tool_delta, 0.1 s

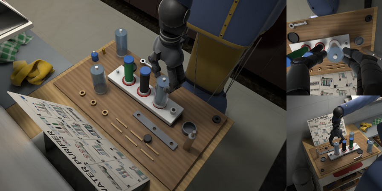R 92 574 477, 1 100 -1, 58 -1 -81, 45, tips 0 -33 176, 15 35 178, -15 35 178. Camera 760, 3 82 58, 100 -4 0

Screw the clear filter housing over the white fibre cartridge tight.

R502499500500499546485t500521493i500483495m500483495
